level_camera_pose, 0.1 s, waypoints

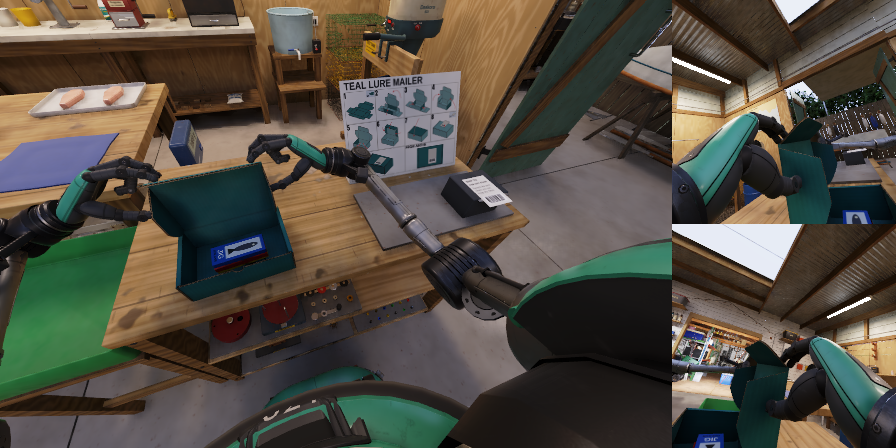R -145 300 392, -84 35 -42, -45 -88 16, 60, tips 16 9 125, 23 84 126, 6 84 125, -10 40 66, -21 39 60. L -340 299 313, 89 35 27, -22 88 -43, 60, tips 15 -9 124, 24 -84 126, 6 -84 125, -10 -40 66, -21 -39 60. Base. Head -18 46. Camera 497, 2 77 64, 100 -3 0
R464575348416535458455412516060t500500500i500500500m500500500r500500500l500500500 L415575328589535527478588457060t500500500i500500500m500500500r500500500l500500500 B500500500 E500500

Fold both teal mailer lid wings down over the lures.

R464576345415535460459409507059t499501499 L417576326589535529475591466060i500500499r499500500l501500500 E505500
